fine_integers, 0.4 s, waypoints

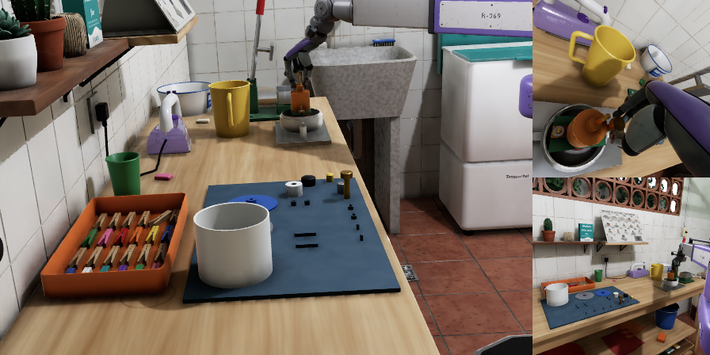R 315 -736 145, -3 7 -100, 47 -88 -8, 17, tips 14 32 122, 24 63 123, 7 63 123, -8 30 73, -16 30 63. Base. Camera 1371 894 513, -47 -82 -32, -86 51 -6
31491,-73551,14486,-29750,-7370,165,1662,1434,3162,12194,2370,6332,12272,670,6316,12252,-818,2959,7290,-1618,3026,6329,0,0,0

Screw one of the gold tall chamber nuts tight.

31529,-73549,14508,-30665,-950,39,1845,1426,3002,12211,2324,6451,12288,650,6418,12249,-810,3034,7509,-1615,3011,6547,-3,0,0
